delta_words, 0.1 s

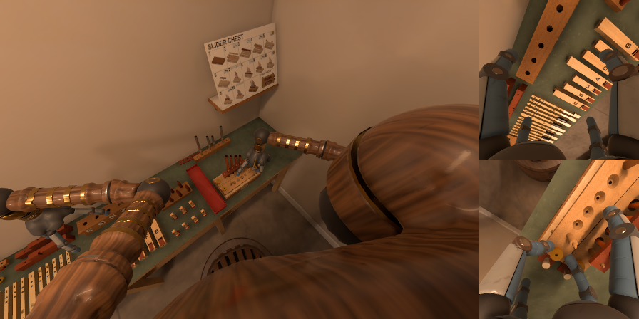R 93 874 525, -6 100 -3, -48 0 88, 30, tips 0 -27 178, 116 0 177, 7 23 177, -116 0 177. L -703 736 152, 0 100 0, 91 0 42, 195, tips 0 110 179, 110 0 179, 0 -110 179, -110 0 179. Base. Head -25 56. Camera 1716, 0 83 55, 100 0 0

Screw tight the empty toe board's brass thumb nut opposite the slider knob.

R right 3 up 11 near 1 open 1t500501499i511500494m498502501r489500494 L right 0 B500500500 E501500
